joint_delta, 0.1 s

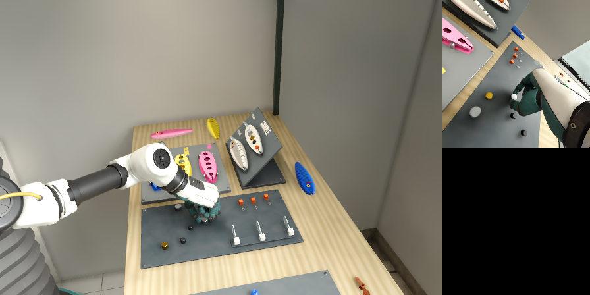R joints -11 41 89 10 -54 59, 370 -544 16, 0 0 -100, 70 -72 0, 5, tips 15 32 124, 15 61 125, 7 44 72, -10 40 63, -21 39 57. Torso joints 430. Base. Camera -148 -978 646, 69 49 -53, 56 -83 -4

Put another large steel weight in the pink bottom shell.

R498503504502497502495t500508498i501494498m500500497r500500498l500500498 B500500500
